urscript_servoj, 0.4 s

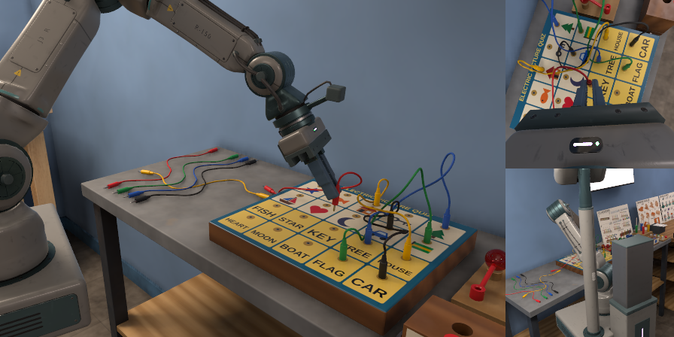R joints -30 38 -65 110 38 27 4, 567 -240 933, 30 -43 -85, -82 -58 0, 9. Torso joints 437. Base. Camera 96 -759 1222, 48 81 -34, 86 -51 0
servoj([-0.5181, 0.6555, -1.1281, 1.9174, 0.6609, 0.4795, 0.0634])
rq_move(234)
set_torso([0.437])
set_base([0.000, 0.000, 0.0000])

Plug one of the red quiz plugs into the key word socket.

servoj([-0.5207, 0.6964, -1.0952, 1.9584, 0.6999, 0.3851, 0.0908])
rq_move(255)
set_base([0.000, 0.000, -0.0001])
